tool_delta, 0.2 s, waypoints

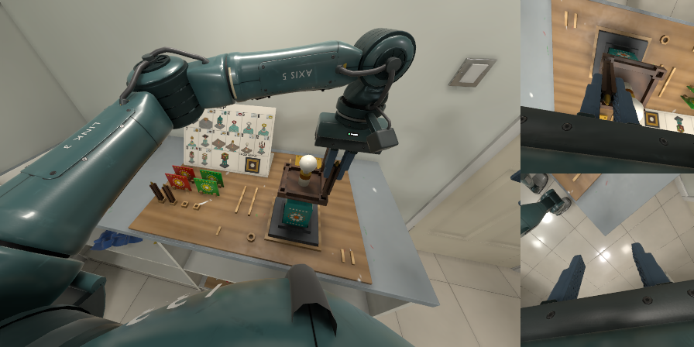R 425 203 184, -1 100 0, 64 0 77, 63. L 159 254 277, 0 100 0, -97 0 24, 15. Base. Head 12 43. Camera 567, 0 68 73, 100 0 0

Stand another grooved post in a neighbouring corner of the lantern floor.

R500500500 L500500505500500500485 B500500500
